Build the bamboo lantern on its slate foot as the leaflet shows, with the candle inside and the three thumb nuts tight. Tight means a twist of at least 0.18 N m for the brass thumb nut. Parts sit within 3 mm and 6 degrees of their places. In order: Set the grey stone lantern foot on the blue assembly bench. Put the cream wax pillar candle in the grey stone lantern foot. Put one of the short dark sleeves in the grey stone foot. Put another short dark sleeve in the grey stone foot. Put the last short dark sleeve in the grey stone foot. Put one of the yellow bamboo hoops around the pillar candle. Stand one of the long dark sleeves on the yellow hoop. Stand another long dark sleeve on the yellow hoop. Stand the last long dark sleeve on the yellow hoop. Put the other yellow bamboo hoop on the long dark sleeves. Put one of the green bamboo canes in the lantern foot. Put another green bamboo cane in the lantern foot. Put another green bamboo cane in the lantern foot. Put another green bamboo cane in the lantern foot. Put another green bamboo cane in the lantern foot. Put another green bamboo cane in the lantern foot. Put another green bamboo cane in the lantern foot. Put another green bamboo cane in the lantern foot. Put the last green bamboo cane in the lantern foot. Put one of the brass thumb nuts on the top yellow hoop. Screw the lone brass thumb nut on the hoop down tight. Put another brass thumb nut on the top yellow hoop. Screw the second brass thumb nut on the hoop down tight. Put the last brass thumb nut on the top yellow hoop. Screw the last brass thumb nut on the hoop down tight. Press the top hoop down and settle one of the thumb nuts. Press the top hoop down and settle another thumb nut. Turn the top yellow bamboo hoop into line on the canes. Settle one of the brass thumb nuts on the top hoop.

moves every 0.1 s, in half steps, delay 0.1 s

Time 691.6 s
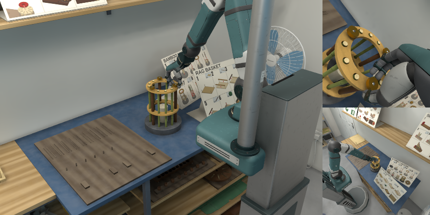C529 R512664612511599511431500573032t515523624i524570625m507570625e558544540

Rt500503500i500496500m500495500
Rt500503500i500496500m500495500
Rt500503500i500496500m500497500
Rt500498500i500496500m500500499
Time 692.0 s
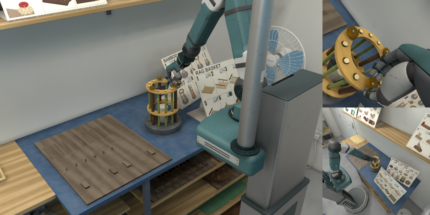C529 R512664612511599511431500573022t515527624i524565625m507564626e558544540

Ri500496500
Ri500496500
Rt500507499i500498499m499496499
Rt502520495i499492497m499490497
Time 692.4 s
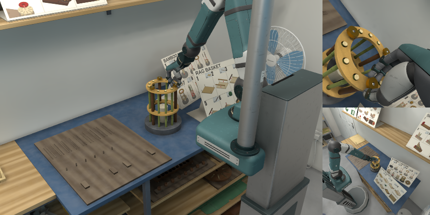C529 R512664612511599511431500573022t515526624i524561626m507565625e558544540

Rt503533488i497486494m499484493
Rt503528489i498487495
Rt502525491i498488496m499485494
Rt502526490m499484493
hold
Rt502530488i497487495m499483492
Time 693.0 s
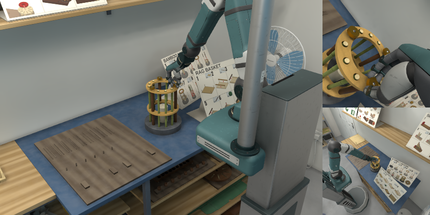C529 R512664612511599511431500573015t516530624i524559625m506563625e558544540

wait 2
R500502502498506502500t503535484i497485494m499480491
R502502502494512506500
R502502504492516508500
R502502504490520510500m499480490
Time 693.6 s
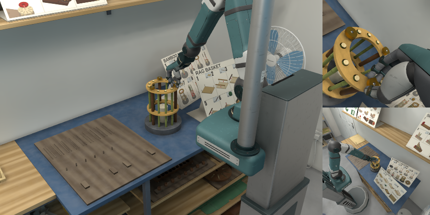C529 R512664612509599508435500576015t515531624i524558624m506563625e558544540

R502502504491522512500
R502502504493522512500
R504502504493522512500
R504504504493522512500
